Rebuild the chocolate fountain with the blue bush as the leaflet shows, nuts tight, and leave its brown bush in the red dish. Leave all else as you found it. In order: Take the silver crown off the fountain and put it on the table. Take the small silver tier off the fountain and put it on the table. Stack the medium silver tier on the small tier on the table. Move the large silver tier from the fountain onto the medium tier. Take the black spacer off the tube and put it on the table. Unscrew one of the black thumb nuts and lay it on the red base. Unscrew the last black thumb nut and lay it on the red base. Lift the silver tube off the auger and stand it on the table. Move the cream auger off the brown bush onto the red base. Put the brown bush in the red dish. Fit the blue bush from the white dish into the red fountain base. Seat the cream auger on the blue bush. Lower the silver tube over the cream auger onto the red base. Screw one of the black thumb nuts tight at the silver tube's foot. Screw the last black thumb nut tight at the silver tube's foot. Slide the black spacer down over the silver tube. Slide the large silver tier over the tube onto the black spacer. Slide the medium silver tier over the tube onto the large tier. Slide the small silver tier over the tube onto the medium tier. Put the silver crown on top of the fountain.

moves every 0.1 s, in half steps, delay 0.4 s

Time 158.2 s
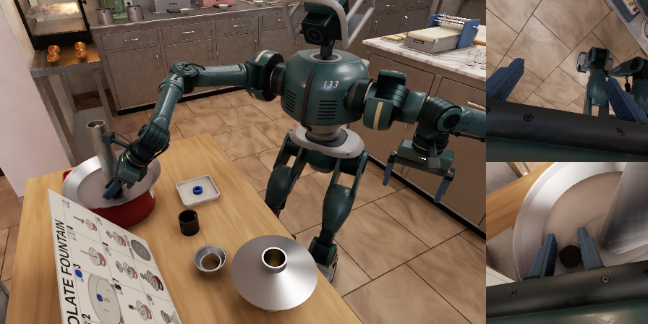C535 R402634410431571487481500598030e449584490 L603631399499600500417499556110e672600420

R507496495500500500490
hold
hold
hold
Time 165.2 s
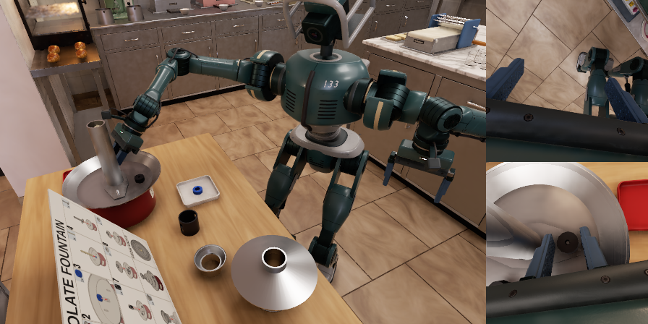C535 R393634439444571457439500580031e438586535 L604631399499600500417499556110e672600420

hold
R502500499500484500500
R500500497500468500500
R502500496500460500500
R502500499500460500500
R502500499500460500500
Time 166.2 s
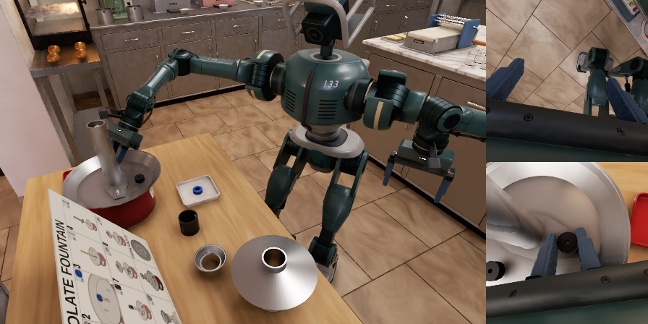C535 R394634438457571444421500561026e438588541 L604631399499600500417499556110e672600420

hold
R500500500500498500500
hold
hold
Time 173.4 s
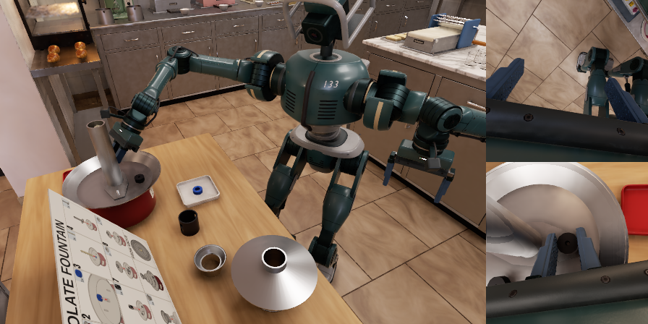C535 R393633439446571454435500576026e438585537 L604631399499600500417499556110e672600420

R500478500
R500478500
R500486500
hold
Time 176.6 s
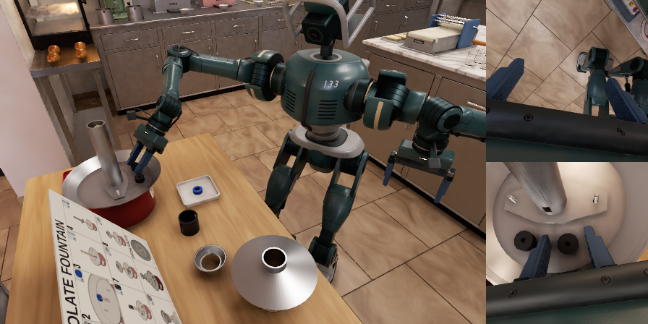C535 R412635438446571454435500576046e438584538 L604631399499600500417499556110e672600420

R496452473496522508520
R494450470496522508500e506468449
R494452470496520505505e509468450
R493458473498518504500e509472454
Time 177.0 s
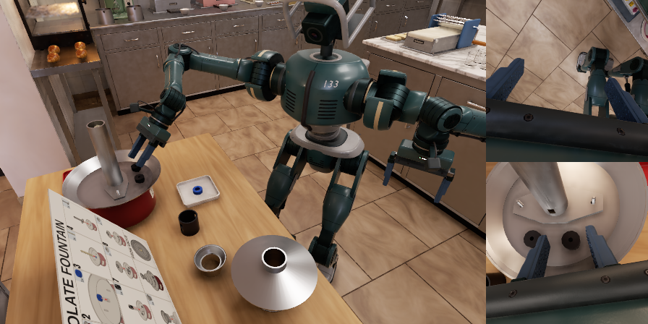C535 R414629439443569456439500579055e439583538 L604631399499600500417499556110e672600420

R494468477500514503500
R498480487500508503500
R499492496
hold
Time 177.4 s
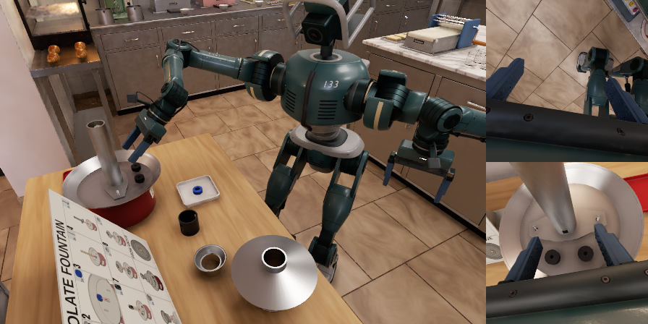C535 R413618433434565463452500588072e440577529 L604631399499600500417499556110e672600420

hold
R489510495
R477522489
R470530485
R468532483
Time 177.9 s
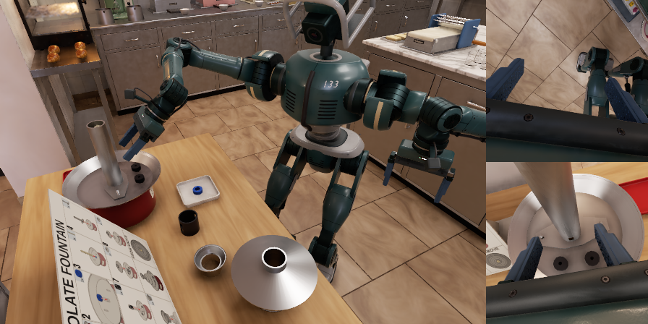C535 R412615431431564467456500590072e441574523 L604631399499600500417499556110e672600420

R466532483
R467530484
R474526487
R480518489
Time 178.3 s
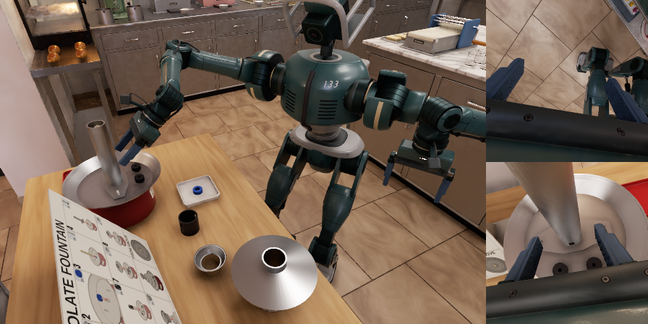C535 R408618429431564467456500590072e441576521 L604631399499600500417499556110e672600420

R488510494
hold
hold
R501500502500500500483
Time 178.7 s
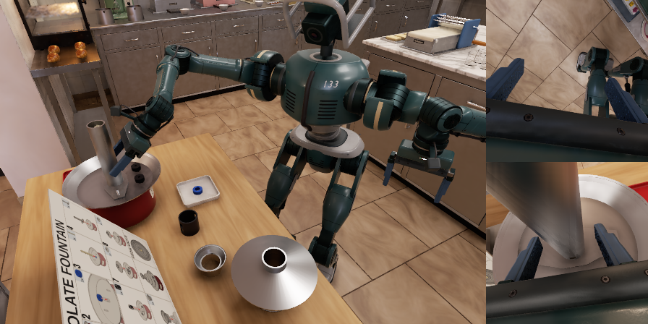C535 R402624426431564467456500590072e440579518 L604631399499600500417499556110e672600420

R500500500
R500500500
hold
R500500500500500500481
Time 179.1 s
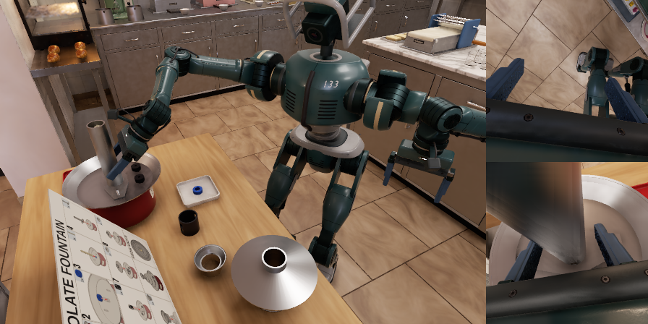C535 R400626425431564467456500590072e440580517 L604631399499600500417499556110e672600420

R500500500
hold
hold
hold
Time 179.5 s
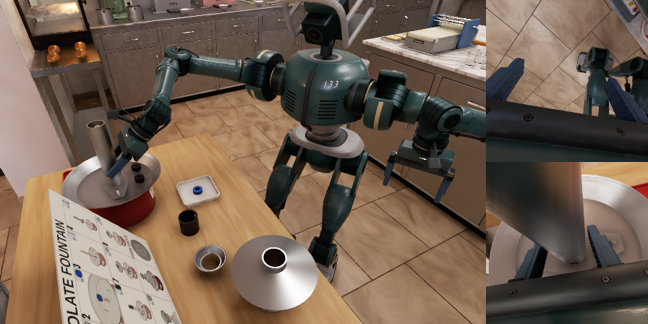C535 R400626425431564467456500590055e440580517 L604631399499600500417499556110e672600420

hold
R500490500
R500478500
R499466498
R502466499
R502476499
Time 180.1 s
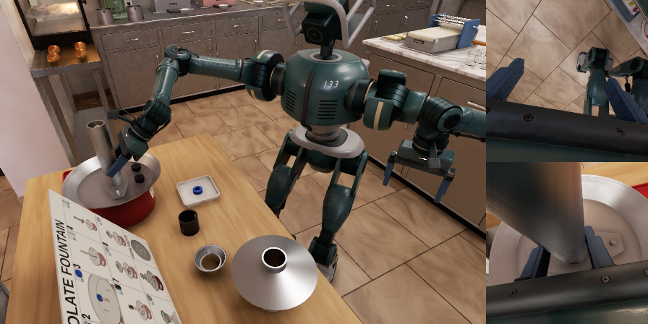C535 R400626425431564467456500590045e440580517 L604631399499600500417499556110e672600420

R500488500
hold
hold
R501490502e502490503
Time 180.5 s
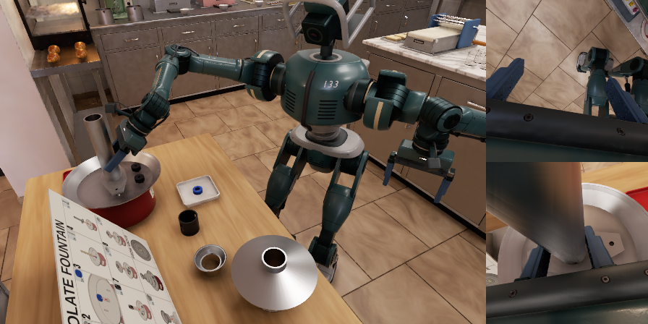C535 R400621424431564467456500590045e441578517 L604631399499600500417499556110e672600420

R502480503
R503460500
R502444499
R500424500
R500410500
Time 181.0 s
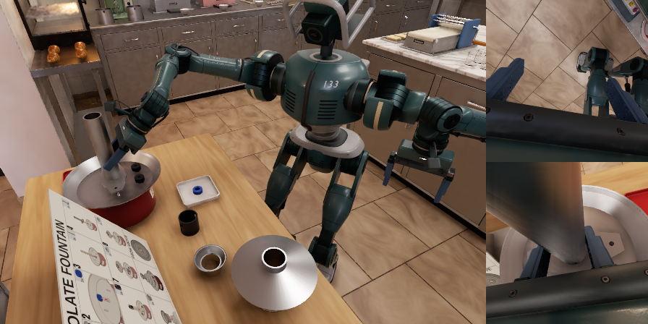C535 R400620425431564467456500590045e441577517 L603631399499600500417499556110e672600420

R502404499
R502406499e517464496
R500404500e519462492
R501406502e519464489
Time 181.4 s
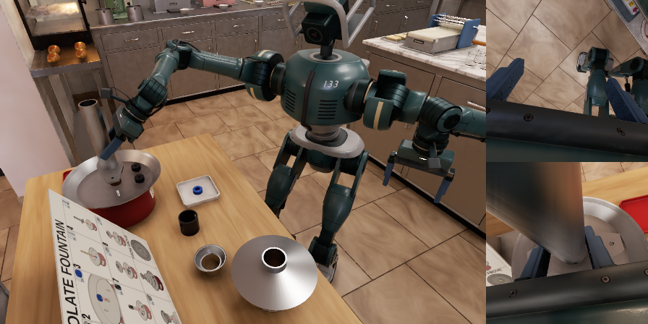C535 R400609425431565467456500590045e442574518 L603631399499600500417499556110e672600420

R503420500498500501500e516472488
R500440500e513480491
R500468500e508486494
R500488500e503494498
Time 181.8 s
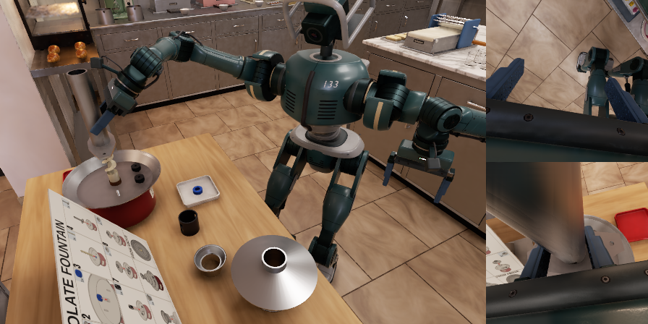C535 R400592425431565467456500590045e445567516 L603631399499600500417499556110e672600420

hold
hold
R516498498500498500500
R533494494500494500500
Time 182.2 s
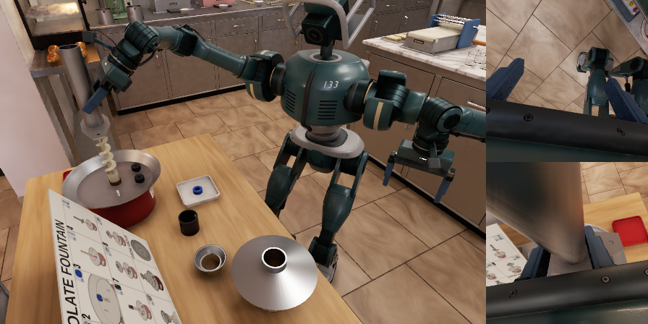C535 R400577425431564466456500590045e448562515 L604631399499600500417499556110e672600420

R549472490500488500500
R560448487500484500500
R568426486500478500500
R576418483500472500500
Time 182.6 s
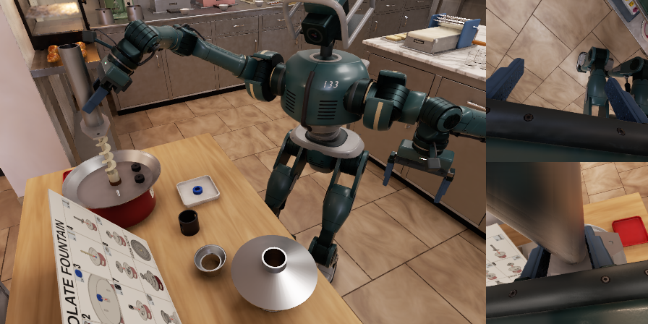C535 R401577424431564466456500590045e448562515 L603631399499600500417499556110e672600420

R583420483498470501500
R589436484498470501500
R592460481500470500500
R592488481500470500500
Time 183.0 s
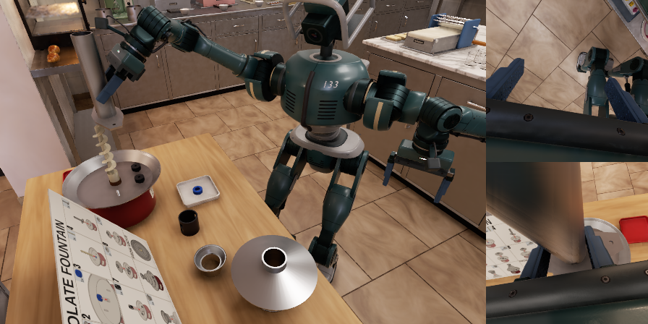C535 R413568422436565459446500584045e450558515 L604631399499600500417499556110e672600420

R592522481500468500500e494502512
R589546484500466500500e486512518
R586568486500464500500e479526515
R581580487499462498500e475536513
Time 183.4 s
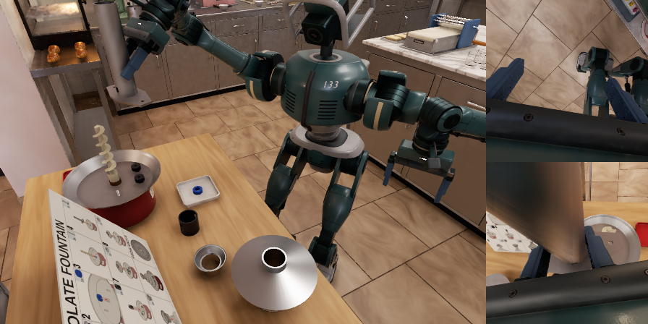C535 R431555418446564445429500570045e453553515 L604631399499600500417499556110e672600420

R576592486499460498500e472542512
R570594487499460498500e474544509
R564600489502460499500e475546506
R559600490502462499500e477546502
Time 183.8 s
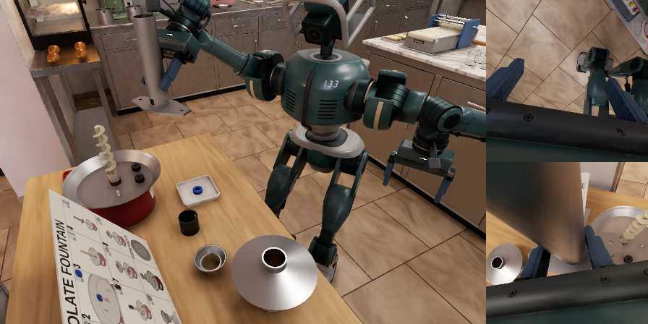C535 R450563414461564434414499550045e451556517 L604631399499600500417499556110e672600420

R556602490500464500500e480544499
R555604491500464500500
R551602493500466500500
R547604494499468498500
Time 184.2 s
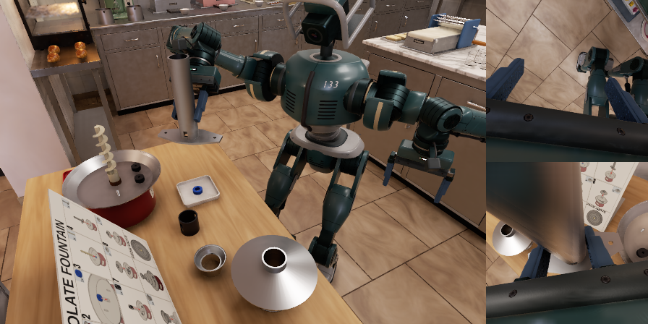C535 R465583411482564426403500524045e445565519 L604631399499600500417499556110e672600420

R547606494499472498500e490546483
R546604492500474500500e494542477
R544602493500476500500e498542472
R539604492500480500500e500546468
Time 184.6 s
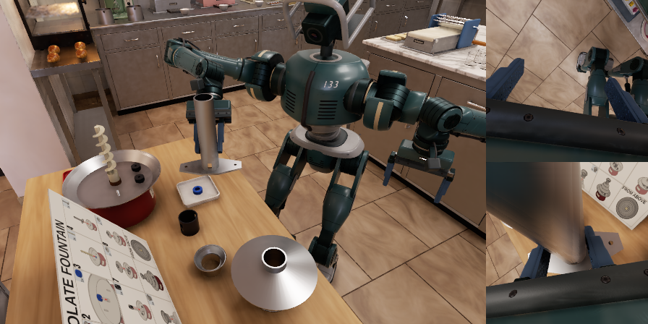C535 R477605409501564423400499498045e442575518 L604631399499600500417499556110e672600420

R530590491500486500500
R520578491502490499500
R508562494500494500500
R502552499500496500500
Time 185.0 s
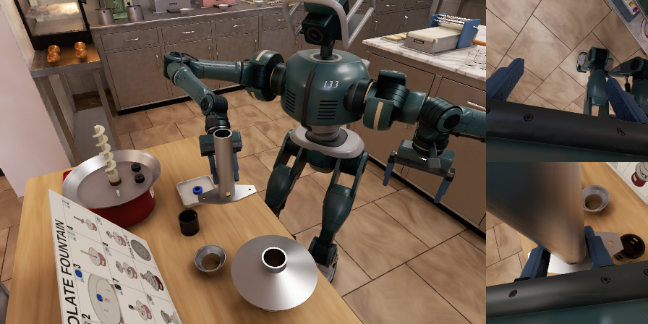C535 R486628407516564425402499478045e440585513 L604631399499600500417499556110e672600420

R498536501
R498522501
R501508502
hold
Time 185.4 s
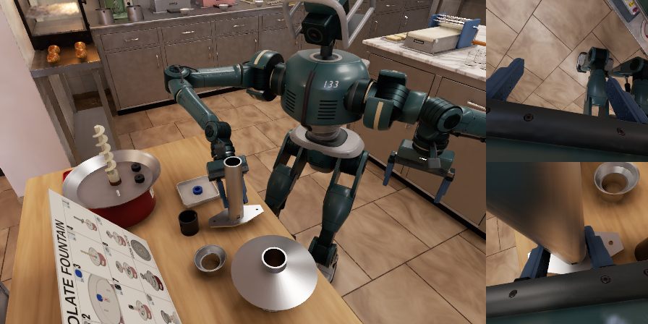C535 R491646405523565427405500470045e440594507 L604631399499600500417499556110e672600420

hold
hold
R500500500499500498528
hold
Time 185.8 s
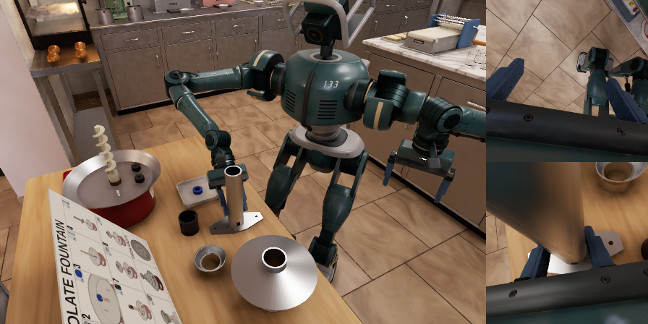C535 R491652405523565427405499469045e440597507 L604631399499600500417499556110e672600420

hold
hold
hold
hold
hold
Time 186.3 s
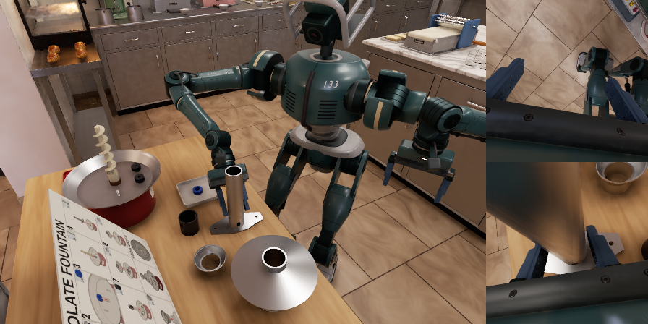C535 R491651405523564427405500469056e440598507 L604631399499600500417499556110e672600420

hold
R496490512
R490478524500502500500e492478527
R476460539500512500500
R462446547500522500500
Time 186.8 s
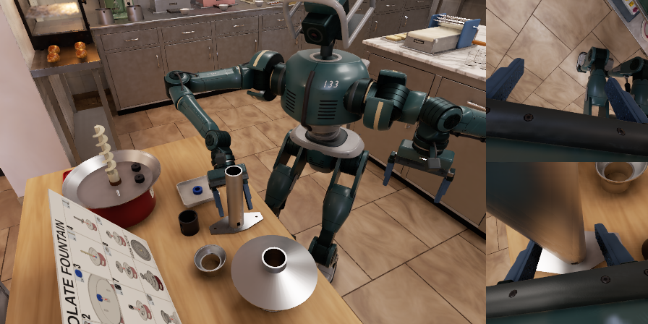C535 R491651405524564427405500469073e440598507 L604631399499600500417499556110e672600420

R443434548500530500500
R427430542501536502497
R417432535503538500500e497474558
R412434528500538500500e501472550
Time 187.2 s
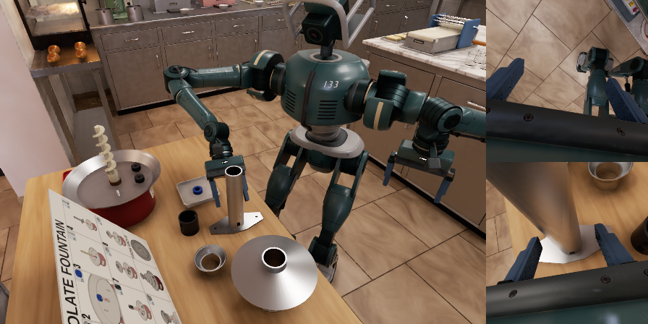C535 R487646411519564426403500475073e439595513 L604631399499600500417499556110e672600420

R405436525500540500500
R403440522500540500496
R399442520500538500500
R400446517501538502500
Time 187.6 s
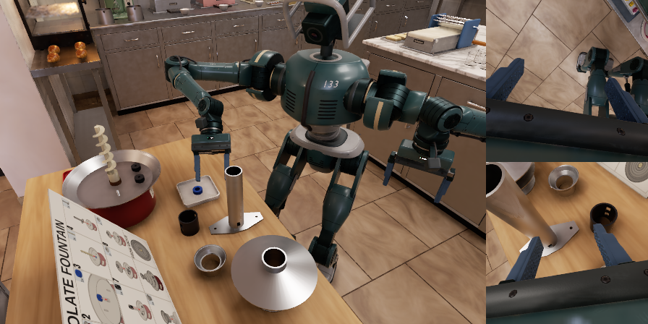C535 R472631420500564423400500500070e437590527 L604630399499600500417499556110e672600420

R397442517501538502500e505478511
R400444517500538500497
R400442517500540500500
R401442519500540500500
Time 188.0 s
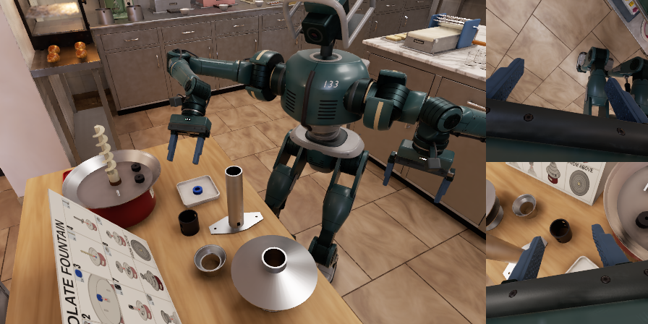C535 R451618425478564426404500528066e438587535 L604631399499600500417499556110e672600420

R403442519501538502500
R408444519501536502500
R427454518501530502500
R450468513498520501500e504482492
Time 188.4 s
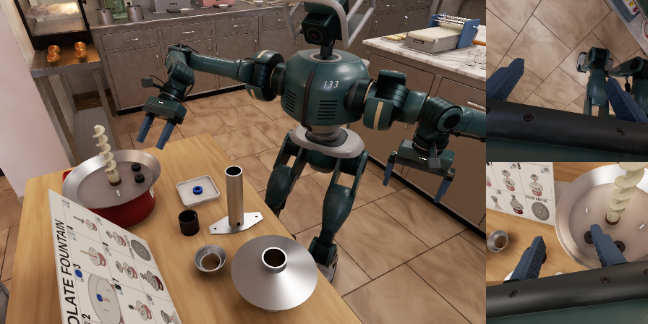C535 R430606428459564436416501554063e439583537 L604631399499600500417499556110e672600420

R474482509498512501500
hold
R499500498
hold
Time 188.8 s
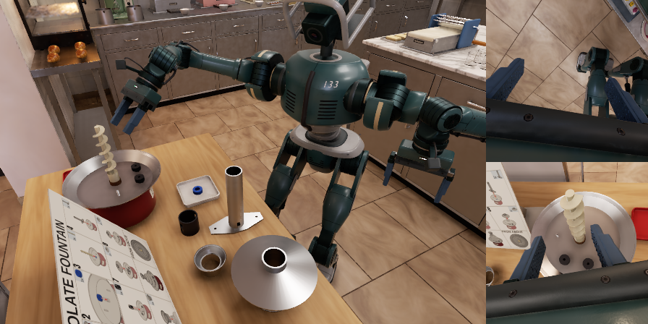C535 R412596432445565447431500572063e439580534 L604631399499600500417499556110e672600420

R499502498
R493512493
R484522484
R477528477
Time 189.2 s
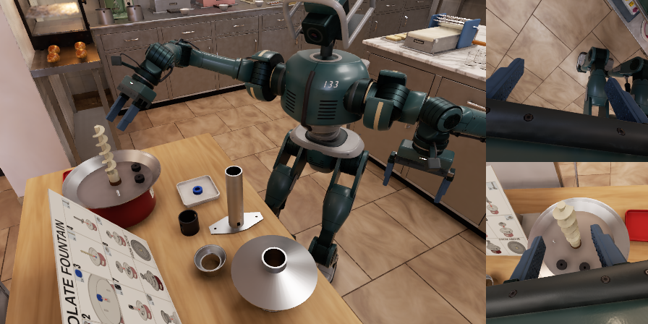C535 R410594433443564449433500575063e440578534 L604631399499600500417499556110e672600420

R473530475
R473532475
R473532475
R476526480
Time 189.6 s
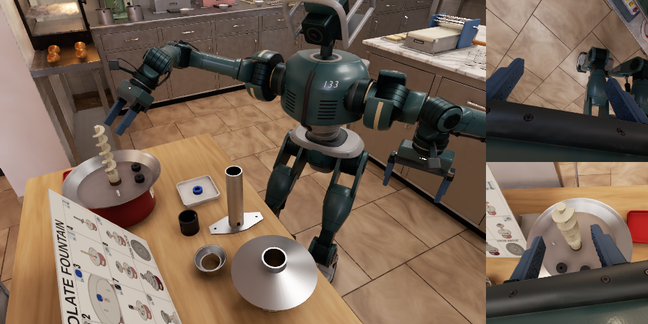C535 R408597431443564449433500575063e439579532 L604631399499600500417499556110e672600420

R482520486
R490510493
hold
hold
